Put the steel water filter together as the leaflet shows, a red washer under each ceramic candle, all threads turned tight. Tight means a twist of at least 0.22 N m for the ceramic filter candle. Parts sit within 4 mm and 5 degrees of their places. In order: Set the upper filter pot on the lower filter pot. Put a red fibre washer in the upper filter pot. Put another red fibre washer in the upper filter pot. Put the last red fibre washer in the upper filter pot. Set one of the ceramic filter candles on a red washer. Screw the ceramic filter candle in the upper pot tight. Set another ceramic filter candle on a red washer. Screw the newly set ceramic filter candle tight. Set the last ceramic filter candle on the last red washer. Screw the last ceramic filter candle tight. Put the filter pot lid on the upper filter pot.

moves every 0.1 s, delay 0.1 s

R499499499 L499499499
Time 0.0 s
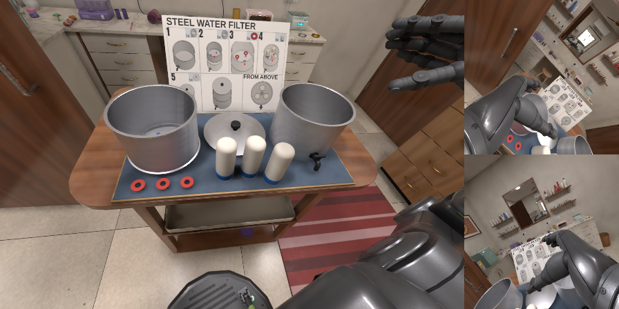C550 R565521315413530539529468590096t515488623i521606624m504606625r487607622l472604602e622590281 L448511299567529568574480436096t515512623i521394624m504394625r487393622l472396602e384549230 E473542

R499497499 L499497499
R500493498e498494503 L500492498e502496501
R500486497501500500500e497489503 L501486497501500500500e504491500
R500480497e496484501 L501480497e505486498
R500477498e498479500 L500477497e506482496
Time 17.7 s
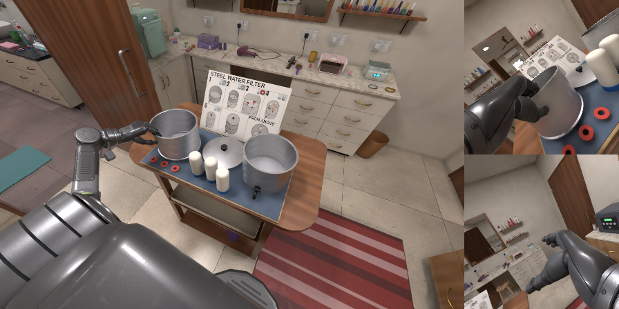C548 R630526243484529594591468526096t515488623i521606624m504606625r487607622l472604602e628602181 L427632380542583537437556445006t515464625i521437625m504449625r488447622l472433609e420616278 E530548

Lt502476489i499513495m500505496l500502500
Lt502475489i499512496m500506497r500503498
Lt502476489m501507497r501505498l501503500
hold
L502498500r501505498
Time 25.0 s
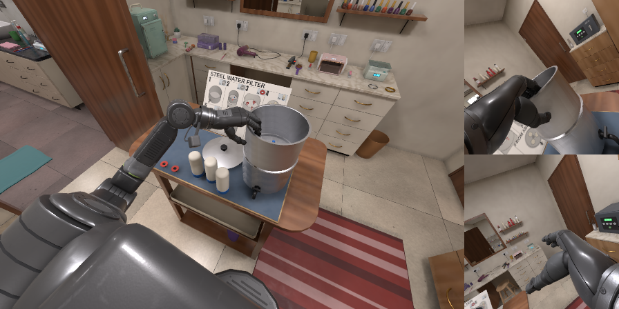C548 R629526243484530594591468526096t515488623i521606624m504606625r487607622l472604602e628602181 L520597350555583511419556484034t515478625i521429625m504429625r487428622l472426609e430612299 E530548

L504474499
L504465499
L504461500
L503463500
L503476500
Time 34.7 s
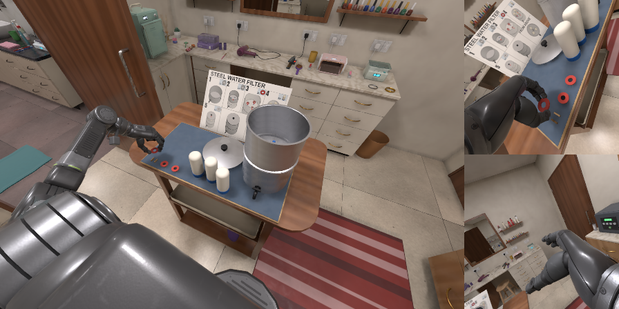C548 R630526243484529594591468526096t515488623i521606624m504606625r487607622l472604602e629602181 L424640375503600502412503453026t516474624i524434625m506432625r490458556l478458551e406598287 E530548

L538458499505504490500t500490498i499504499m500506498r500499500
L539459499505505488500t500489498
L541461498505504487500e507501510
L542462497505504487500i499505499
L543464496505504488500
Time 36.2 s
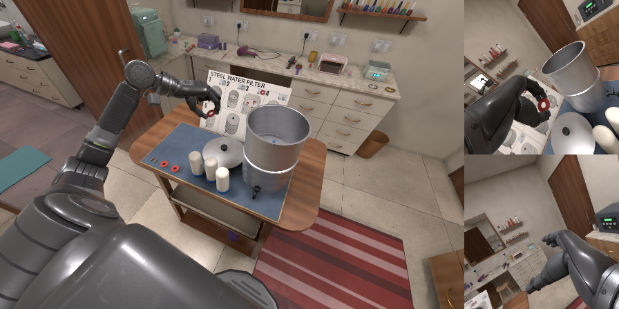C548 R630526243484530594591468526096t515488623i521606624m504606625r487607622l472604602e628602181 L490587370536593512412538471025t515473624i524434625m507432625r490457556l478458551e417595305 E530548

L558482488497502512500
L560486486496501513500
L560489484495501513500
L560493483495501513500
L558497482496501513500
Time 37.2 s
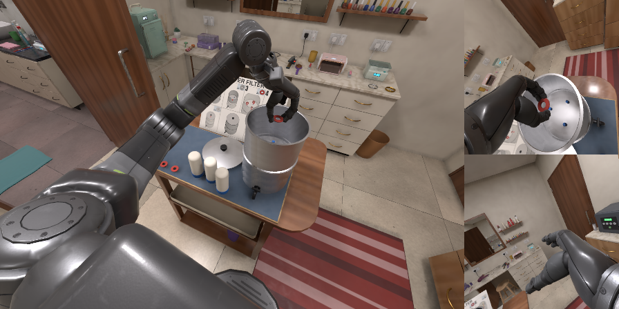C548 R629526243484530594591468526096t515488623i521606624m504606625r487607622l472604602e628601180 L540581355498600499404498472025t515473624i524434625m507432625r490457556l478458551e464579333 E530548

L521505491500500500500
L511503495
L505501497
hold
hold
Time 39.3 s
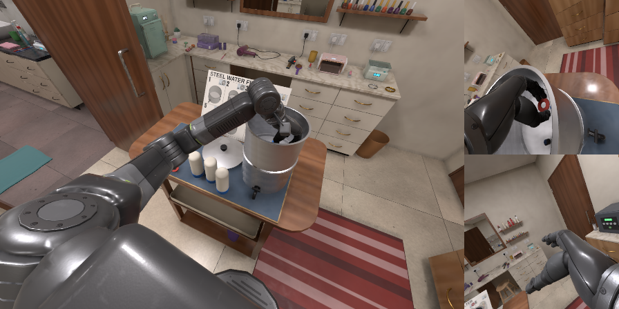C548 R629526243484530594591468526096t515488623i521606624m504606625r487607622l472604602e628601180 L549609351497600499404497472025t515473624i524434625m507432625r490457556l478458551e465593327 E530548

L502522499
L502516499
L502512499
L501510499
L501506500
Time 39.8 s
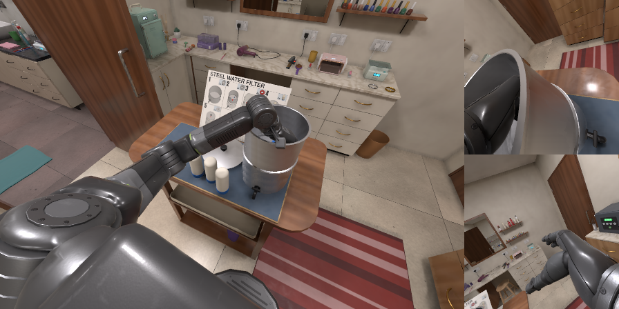C548 R629526243484530594591468526096t515488623i521606624m504606625r487607622l472604602e628601180 L549621351497600499404497472025t515473624i524434625m507432625r490457556l478458551e463598324 E530548

hold
Lt502489497
hold
hold
L502502499t500495499i500502499m500503499
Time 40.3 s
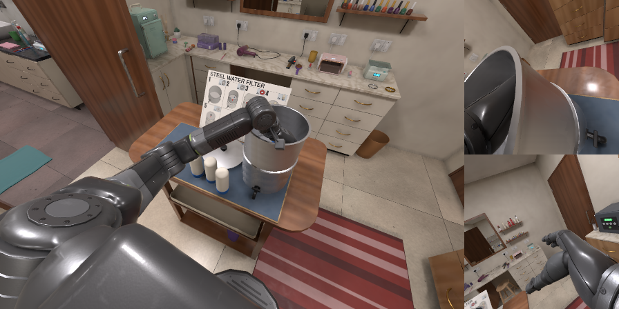C548 R629526243484530594591468526096t515488623i521606624m504606625r487607622l472604602e628601180 L549621351497600499404497472025t516473624i524434625m507432625r490457556l478458551e463599324 E530548

Lt499500500i500501500m500501500
Lt499501500i500499500m500499500
L501500499t499501500i500498500m500498500
L501496499t500502500i500497500m500497500
L501490499t500503500i500497500m500497500
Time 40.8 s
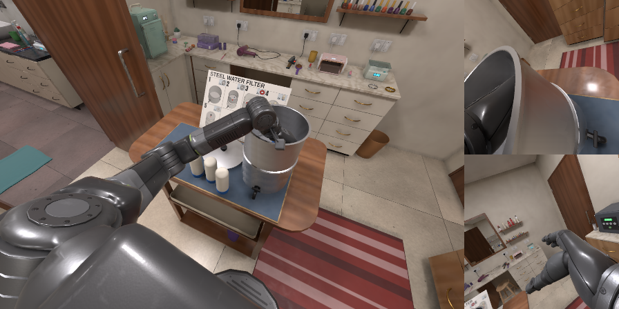C548 R629526243484530594591468526096t515488623i521606624m504606625r487607622l472604602e628601180 L549621351497600499404497472029t515475624i524432625m507431626r490457556l478458551e463599324 E530548

L502480499t500507500i500494500m500494500r500501502l500501501
L502470499i500494500r500502506l500502505
L502458499r500501505l500501504
L502448499r500501503l500501503
L502442499r500500502l500500502
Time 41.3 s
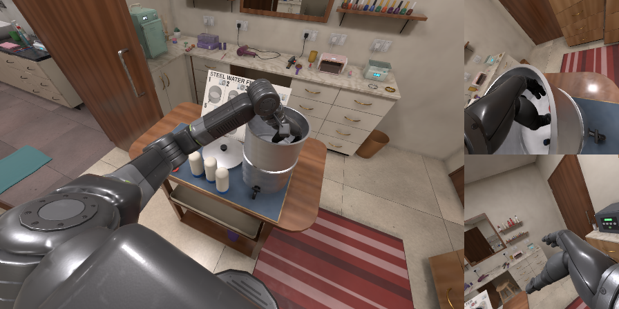C548 R629526243484530594591468526096t515488623i521606624m504606625r487607622l472604602e628601180 L549607351497600499404497472042t515482624i524425625m507424626r490459561l478460555e465594327 E530548

L501442501r500500502
L495445508500494499500r500500502l501500502
L488452517501488498500r500500502
L476465526502484495500r500500502l501500502
L467477532503483492500
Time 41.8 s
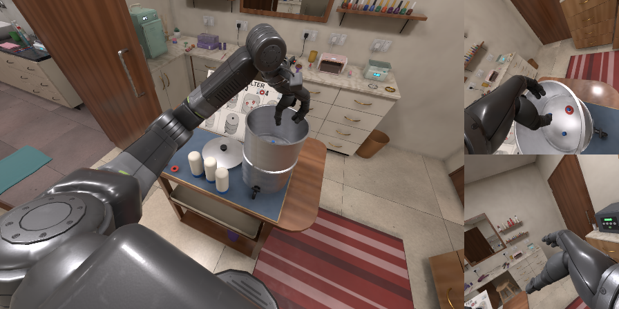C548 R629526243484530594591468526096t515488623i521606624m504606625r487607622l472604602e628601180 L546580356499600500407499463043t515482624i524424625m507424626r490459564l479460558e470579333 E530548

L461491531505484490500r500501501
L459498528507484489500r500501501l500501501
L460505522508485489500
L461509519508484490500
L462513515508485491500
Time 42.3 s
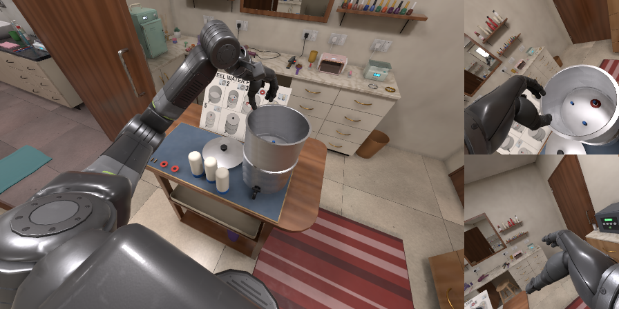C548 R629526243484530594591468526096t515488623i521606624m504606625r487607622l472604602e628601180 L526576370516598513423521440043t515482624i524424625m507424626r490460566l479461560e451582330 E530548

L462515513509484491500
L461518511509484492500
L462520510509484493500
L462522508508483494500e445510457
L462524506507482496500e452510456
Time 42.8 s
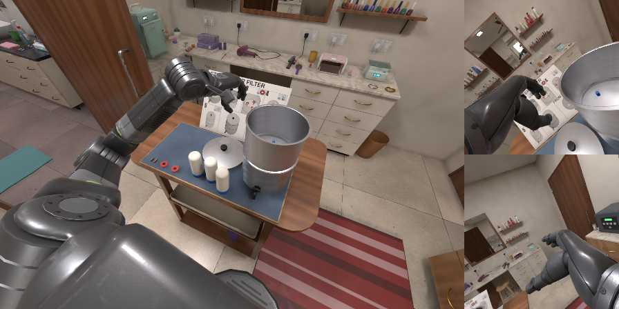C548 R630526243484530594591468526096t515488623i521606624m504606625r487607622l472604602e628602180 L508583376523592532444539427043t515482624i524424625m507424626r490460566l479461560e428590317 E530548

L462526505505481498500
L462527504503480499500
L462528503501480501500
L463528502498480502500
L465529501495479502500
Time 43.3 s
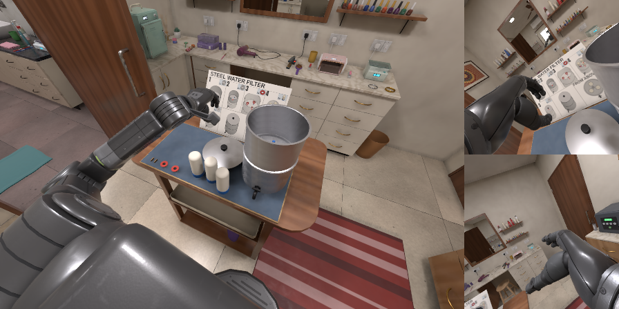C548 R630526243484529594591468526096t515488623i521606624m504606625r487607622l472604602e628602181 L485595379513587547474548416043t515482624i524424625m507424626r490460566l479461560e415597301 E530548

L468528501493480502500
L470528500492480502500
L471527500491481501500
L472526499490481500500
L473525498489482500500
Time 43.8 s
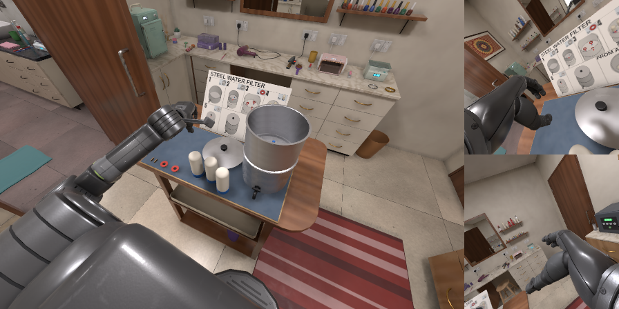C548 R630526243484529594591468526096t515488623i521606624m504606625r487607622l472604602e628602181 L467608378498592538503538408043t515483624i524424625m507424626r490460566l479461560e413602294 E530548

L474525497488482500500
L475525497489482499500
L476524497490482498500e496502491
L476524497490482497500
L476523496490482497500
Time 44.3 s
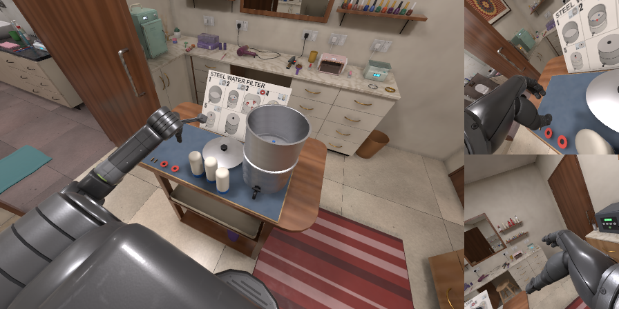C548 R630526243484530594591468526096t515488623i521606624m504606625r487607622l472604602e628602181 L452620375493598519533521408043t515482624i524424625m507424626r490460566l479461560e414604292 E530548

L476524496491482497500
L477525495492482497500
L476526494493481496500
L477527493494481496500
L478527493496481497500
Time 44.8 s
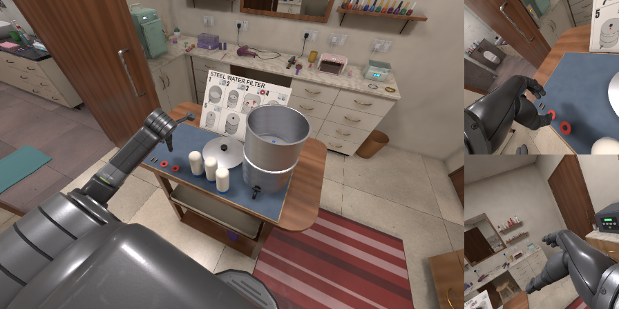C548 R630526243484530594591468526096t515488623i521606624m504606625r487607622l472604602e628602181 L439632372497600504562505422043t515482624i524424625m507424626r490460566l479461560e416608289 E530548

L480528493497480498500
L482528493498481499500
L490525496499486500500e502505494
L497520498500492500500
L501511500
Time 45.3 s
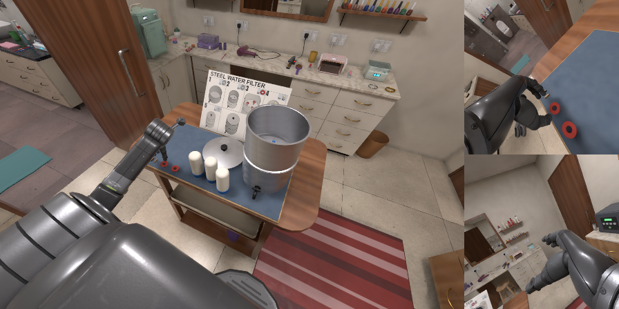C548 R630526243484529594591468526096t515488623i521606624m504606625r487607622l472604602e628602181 L430644369500600500581500442043t515482624i524424625m507424626r490460566l479461560e419613284 E530548

L502505500
hold
L503501500
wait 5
L503500501
hold
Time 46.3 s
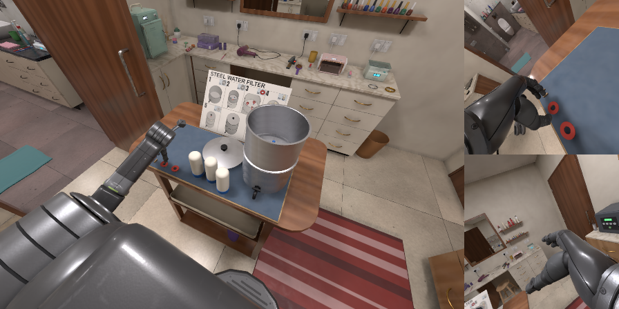C548 R630526243484529594591468526096t515488623i521606624m504606625r487607622l472604602e628602181 L430646369500600500583500444043t515482624i524424625m507424626r490460566l479461560e420614284 E530548

hold
hold
L502509501t500499500i500501500m500501500
L502517501
L503523500
L503521500
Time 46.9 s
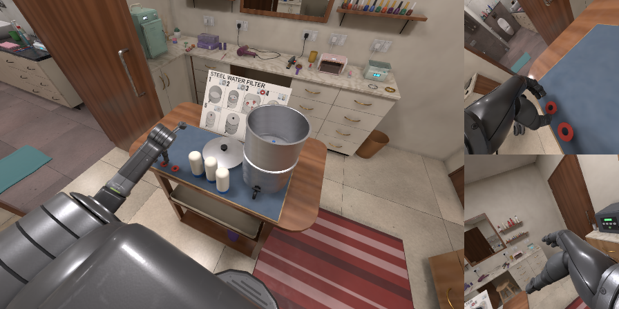C548 R630526243484529594591468526096t515488623i521606624m504606625r487607622l472604602e628602181 L430649369500600500583500444042t515482624i524425625m507425626r490460566l479461560e420615283 E530548

L502518500
L502515500
L502510500
hold
hold
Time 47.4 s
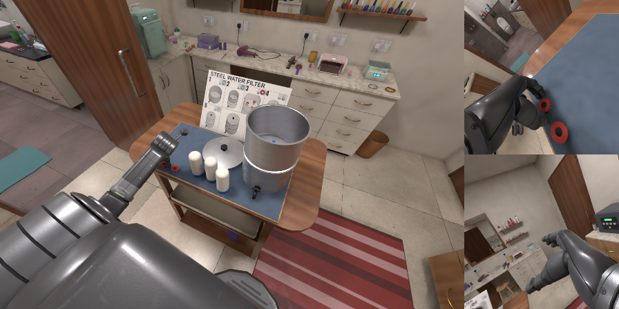C548 R630526243484529594591468526096t515488623i521606624m504606625r487607622l472604602e628602181 L430657369500600500583500444041t515482624i524425625m507425625r490460566l479461560e422617281 E530548

hold
Lt500495500i500505500m500506500
hold
Lt500495500m500506500
Lt500496500i500505500m500505500
Lt500496500
Lt499496500i500504500
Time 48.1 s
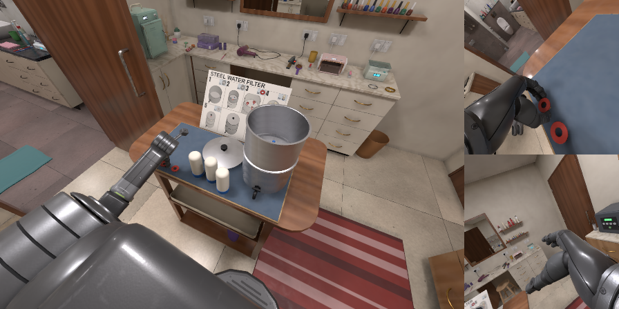C548 R630526243484529594591468526096t515488623i521606624m504606625r487607622l472604602e628602181 L430657369500600500583500444030t516477625i524431625m507432626r490460566l479461560e422617281 E530548

Lt500496499i499500500m500502499
Lt500492498i499502499m499504498r500500497l501499498
Lt501492498
Lt501491498i500505499m500506498r500500497l501500497
Lr500500497l501500497
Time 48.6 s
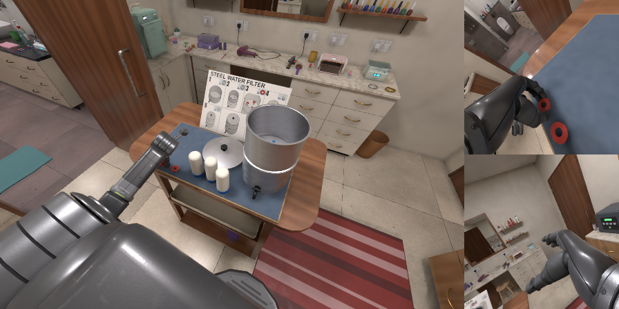C548 R630526243484529594591468526096t515488623i521606624m504606625r487607622l472604602e628602181 L430657369500600500583500444027t515475624i523432625m506433625r490460564l479461559e422617281 E530548

Lr500500497
Lt500491498r500500497l500500498
Lr500500497l500500498
L502498500t500490498l500500498
L502495500i499505499r500499497l500499498
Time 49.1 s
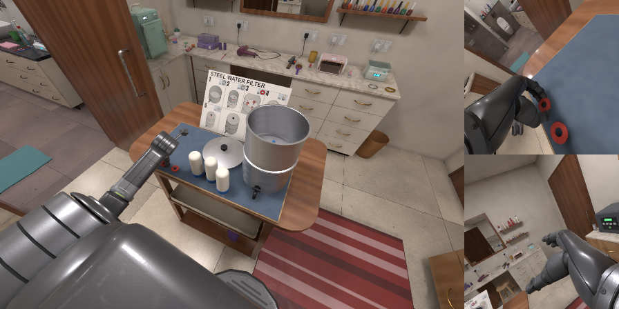C548 R630526243484529594591468526096t515488623i521606624m504606625r487607622l472604602e628602181 L430657369500600500583500444026t515475624i524433625m507434625r490460560l479461554e422617281 E530548

L503487501l500499498
L506478503500501500500m499506499
L512469507500502500500t501489498r499499499l500499499
L521462513499504499500m500506498l500499499e500487526
L528457518499505499500r499498499
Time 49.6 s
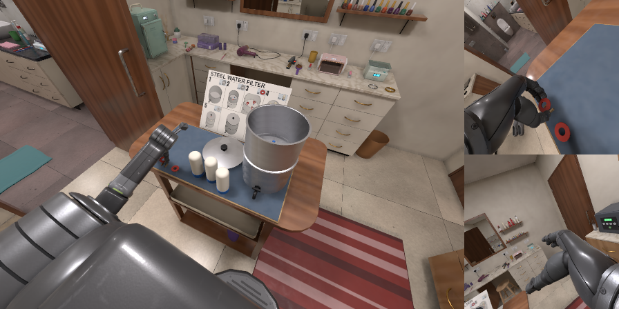C548 R630526243484529594591468526096t515488623i521606624m504606625r487607622l472604602e628602181 L432649371500600500582500443026t515475624i524433625m506434626r490459557l479459552e422615284 E530548

L532455520498505498500l500499499
L534456519498504497500
L536457518498504497500
L537459516498504497500
L539459516497504497500
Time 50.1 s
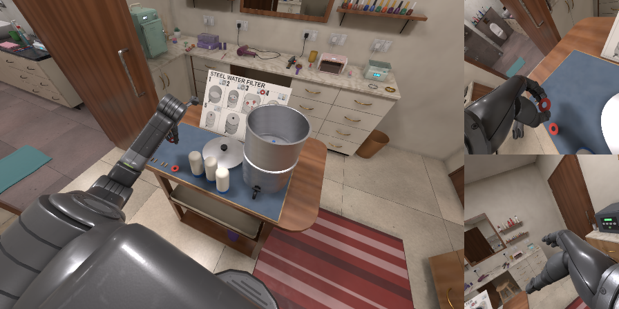C548 R630526243484530594591468526096t515488623i521606624m504606625r487607622l472604602e628601180 L446627380504600498578496437026t515475625i524433625m507434625r490457556l478458551e429609302 E530548

L540460515497505497500e505465534
L540463513498504497500e487449532
L537466508497502498500e482442529
L539467504496501498500e492445526
L542466503497502498500e499448523
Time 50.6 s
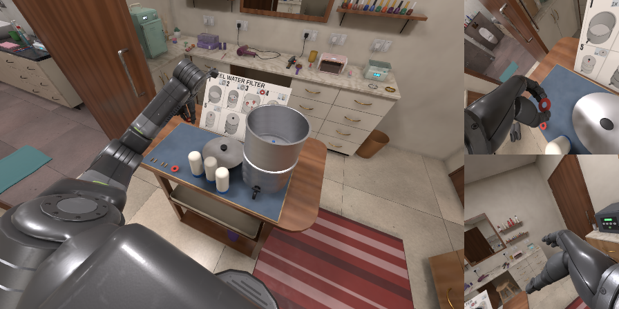C548 R630526243484530594591468526096t515488623i521606624m504606625r487607622l472604602e628601180 L465607388509600496572491431026t515475625i524433625m507434625r490457556l478458551e435591321 E530548

L545467501e506452520
L546470500498501500500e510457516
L548473498499501501500e515461514
L549475496500502502500e517464511
L552477493501502502500e520467509
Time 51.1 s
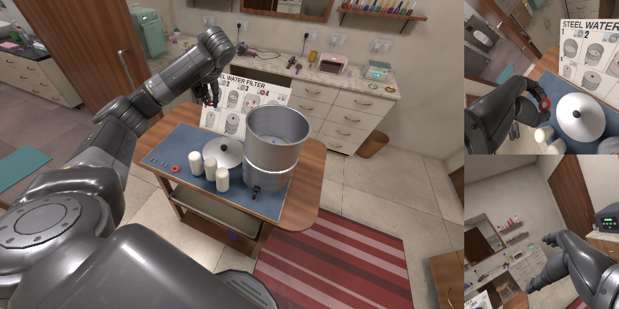C548 R630526243484530594591468526096t515488623i521606624m504606625r487607622l472604602e628602180 L486592391511599494569488429026t515475625i524433625m507434625r490457556l478458551e445568333 E530548

L553479491502502502500e523470507
L555484488502501503500e523474504
L555488485503501503500e525477503
L556492482503502502500e523478500
L556495479503502502500e522477498
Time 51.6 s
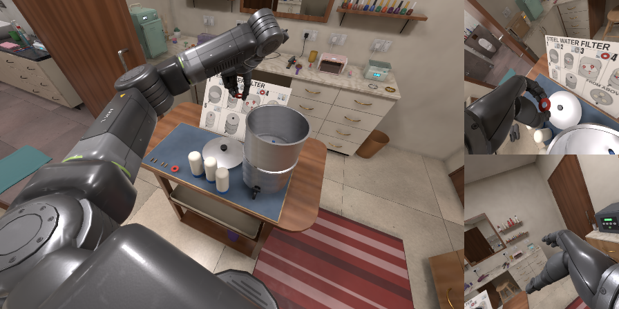C548 R629526243484530594591468526096t515488623i521606624m504606625r487607622l472604602e628602180 L511581388506600497568493427026t515475625i524433625m507434625r490457556l478458551e464552337 E530548

L556500477503502501500e521476496
L552505475502501501500e520480495
L545507476502501501500e515484495
L537507479e510487496
L527507484e500487497
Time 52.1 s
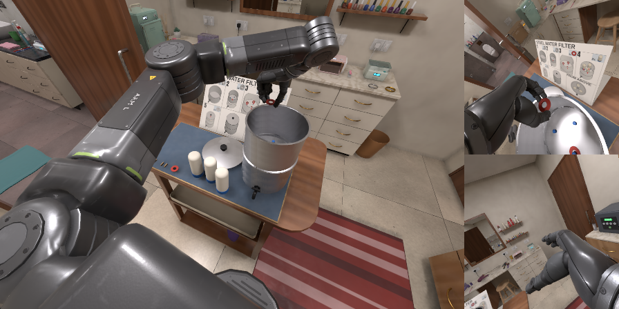C548 R629526243484530594591468526096t515488623i521606624m504606625r487607622l472604602e628601180 L539581376502600502566500425026t515475625i524433625m507434625r490457556l478458551e485540334 E530548

L517504490e492491500
L508502495e485494503
Le481493504
hold
hold
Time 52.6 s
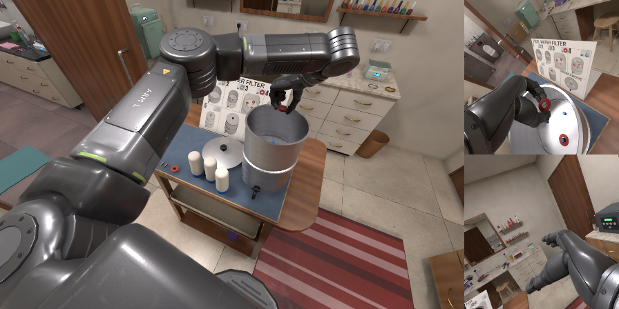C548 R629526243484530594591468526096t515488623i521606624m504606625r487607622l472604602e628601180 L547583372502600502566500425026t515475625i524433625m507434625r490457556l478458551e491535331 E530548

L502501499
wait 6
L501500499
hold
hold
L501501500
hold
L501506500e479501507
L500518499e476505508
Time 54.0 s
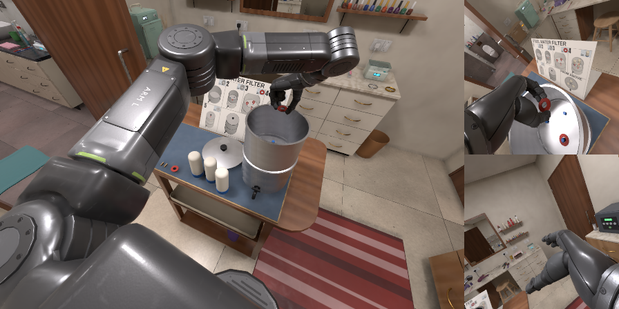C548 R629526243484530594591468526096t515488623i521606624m504606625r487607622l472604602e628601180 L546583372502600502566500425026t515475625i524433625m507434625r490457556l478458551e491534331 E530548

L499533499
L500546499
L501553500
L501556500
L501552500e484526508
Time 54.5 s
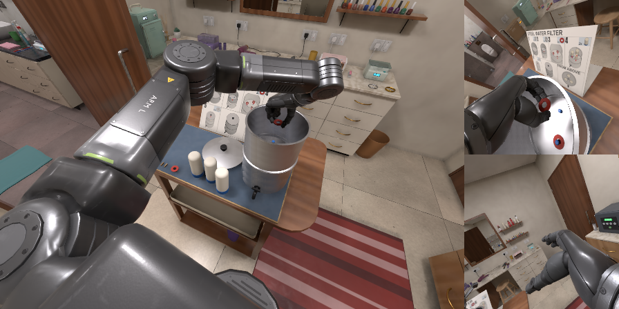C548 R629526243484530594591468526096t515488623i521606624m504606625r487607622l472604602e628601180 L546600372502600502566500425026t515475625i524433625m507434625r490457556l478458551e491542333 E530548

L501542499e483518506
L502529499
L502520499t501490498m499505499
L501513499
L501510500
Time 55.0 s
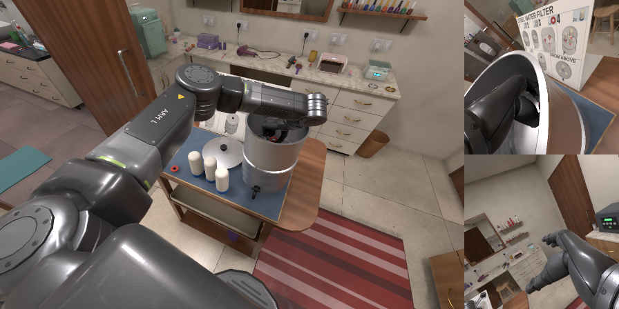C548 R629526243484530594591468526096t515488623i521606624m504606625r487607622l472604602e628601180 L546618372502600502566500425026t515475625i524433625m507434626r490457556l478458551e492551333 E530548

L501509500
Lm500504498
Lt500491498m500505498
Lt500494499
Lt500497499r500500501l501501501
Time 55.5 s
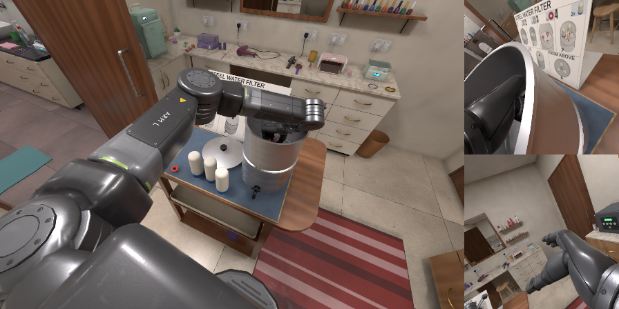C548 R629526243484530594591468526096t515488623i521606624m504606625r487607622l472604602e628601180 L546622371502600502566500425018t516471624i523438624m506438625r490457556l478458551e492553333 E530548

Li500499500r500500502
L500501501t499500500i501497501m501497501
Lt499505500i501492501m501491501r500501504l501501505
Lt500510500i501488501m500486501r500502507l500501504
L501500500t500510500i500490500m500488500l501502507
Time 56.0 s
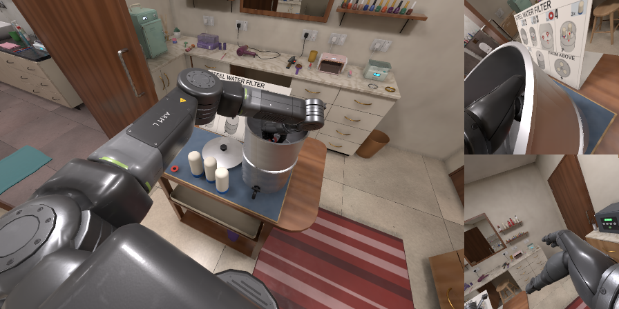C548 R629526243484530594591468526096t515488623i521606624m504606625r487607622l472604602e628601180 L546622372502600502566500425022t515473624i524435625m506436625r490458558l479459553e492553333 E530548

L502496499m500493500r500501505l500501504
L502491499r500500502
L502482499t500501500i500499500r500500502l500500501
L501473499r500500501
L501460499e476476505
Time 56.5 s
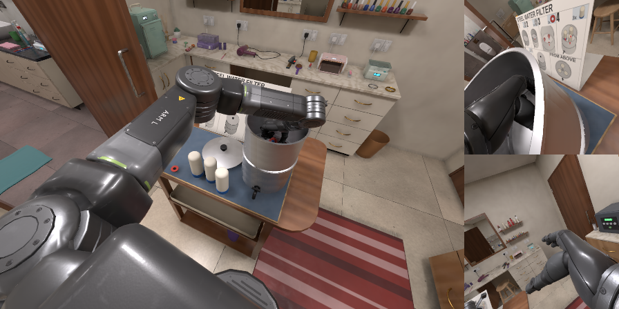C548 R629526243484530594591468526096t515488623i521606624m504606625r487607622l472604602e628601180 L546618372502600502566500425043t515483624i524425625m506425625r490460565l479461559e492552333 E530548

L502450500e477471504
L502444499e477471503
L502442500e476472502
L495448505e473474502
L487451512e467476503
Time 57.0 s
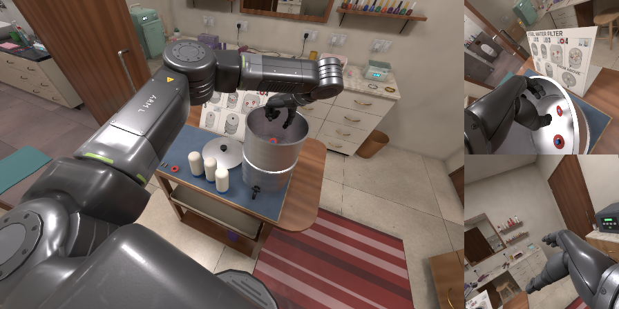C548 R629526243484530594591468526096t515488623i521606624m504606625r487607622l472604602e628602181 L546594372503600502566500425043t515483624i524424625m506425625r490460566l479461559e490539333 E530548

L473462521e457481506
L462476527500499501500
L454489528501499501500
L451497526501499501500
L449504522501499501500
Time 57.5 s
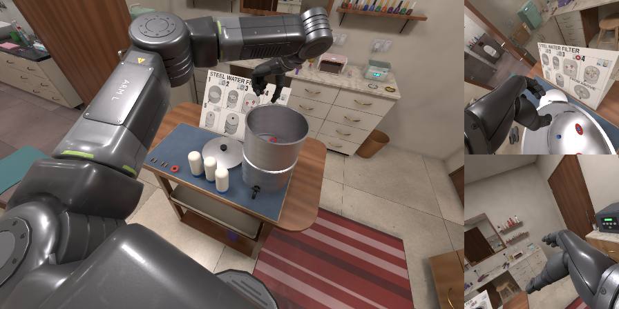C548 R629526243484530594591468526096t515488623i521606624m504606625r487607622l472604602e628601180 L531577382502600502566501425043t515483624i524424625m506425625r490460566l479461559e478530333 E530548

L447508518501498501500e437507503
L447514512501498502500e436509499
L447517509501498502500e437512496
L449522504501498501500e439516494
L450524500500497501500
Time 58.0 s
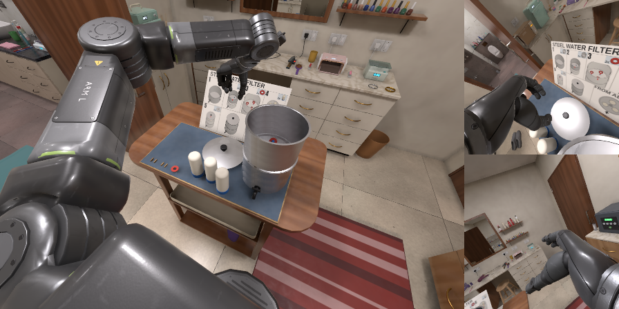C548 R629526243484530594591468526096t515488623i521606624m504606625r487607622l472604602e628602180 L504582390500600504568503427043t515483624i524424625m506425625r490460566l479461559e456533334 E530548

L451528496500497501500
L453531493500497500500
L455533489500497500500
L456535485499497500500
L459536483498496500500
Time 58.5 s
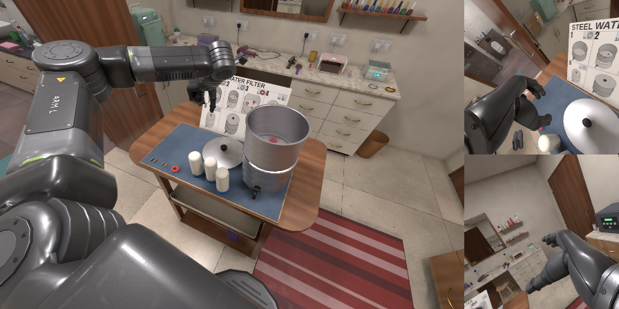C548 R630526243484530594591468526096t515488623i521606624m504606625r487607622l472604602e628602180 L479596388499600505572504430043t515483624i524424625m506425625r490460566l479461559e434540329 E530548

L461537481498496500500e456518476
L464539479499496500500
L466539477499496500500
L468542475498495499500
L471542475498495499500
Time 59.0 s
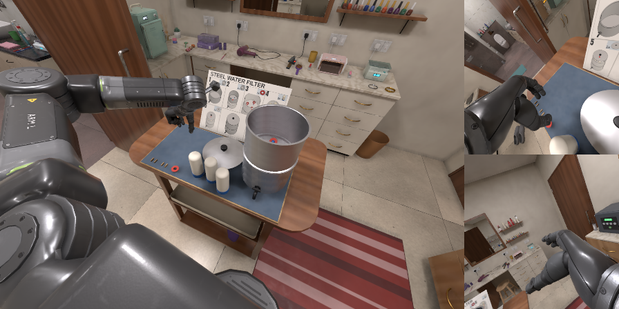C548 R630526243484530594591468526096t515488623i521606624m504606625r487607622l472604602e628602181 L459614378499600503576503435043t515483624i524424625m506425625r490460566l479461559e417548320 E530548

L474545474498495500500
L476546474499495500500
L482546478499495500500
L487543483499496500500
L495534490499497500500
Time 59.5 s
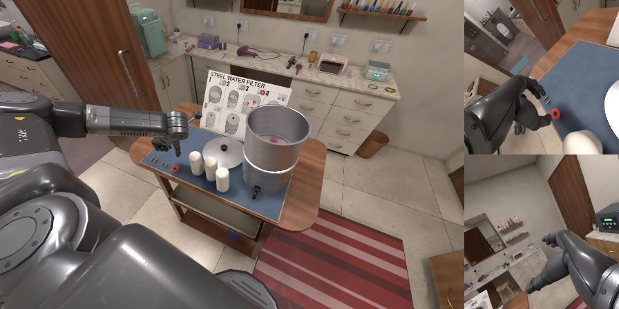C548 R630526243484530594591468526096t515488623i521606624m504606625r487607622l472604602e628602181 L446634367500600501581501441043t515483624i524424625m506425625r490460566l479461559e409555312 E530548

L499525495e501503501
L502514499
L503506500
hold
hold
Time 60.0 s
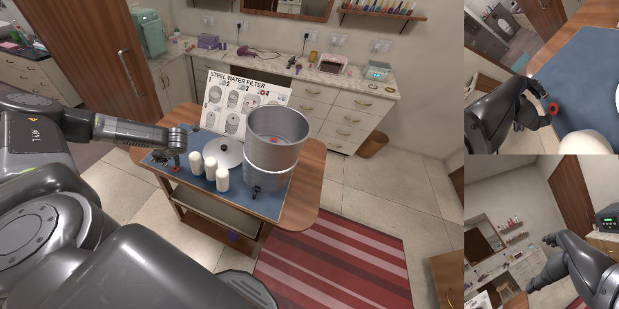C548 R630526243484530594591468526096t515488623i521606624m504606625r487607622l472604602e628602181 L443647363500600500583500444043t515483624i524424625m506425625r490460566l479461559e410556314 E530548

hold
hold
hold
L503502499
hold
L503501499
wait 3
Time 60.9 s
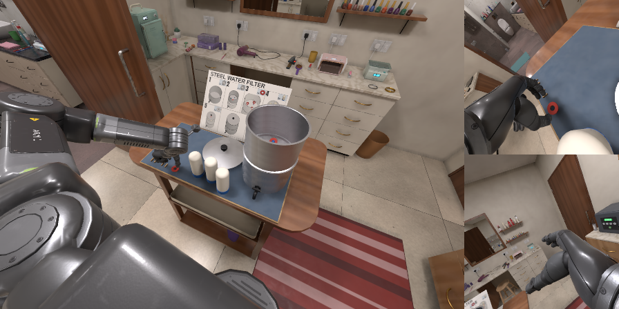C548 R630526243484530594591468526096t515488623i521606624m504606625r487607622l472604602e628602181 L444647363500600500583500444043t515483624i524424625m506425625r490460566l479461559e411557314 E530548

L502510499t500498500
L502518499t500494500i500502500m500502500r500500499l500500499
L502522499t500498500i500501500m500501500r501500500l501500500e501510500
L503520500t500495500i500503500m500503500r500500499l500500499e500511499
L502518499t500502500i500499500m500499500r500500501l500500501e501509500
L502515499i500499500
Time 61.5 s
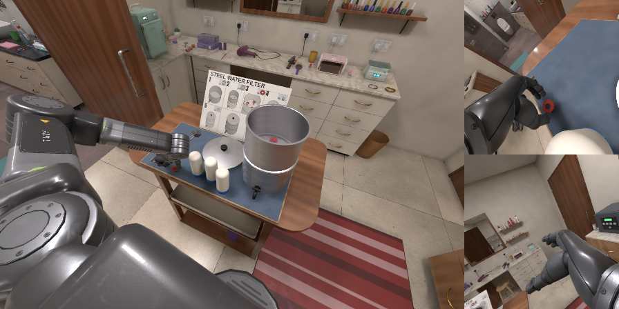C548 R630526243484530594591468526096t515488623i521606624m504606625r487607622l472604602e628602181 L444654363500600500583500444038t515479624i524426625m506426625r490460566l479461559e413559316 E530548

L502509499
hold
hold
hold
Lt500495500i500505500m500505500
Li500510500m500510500
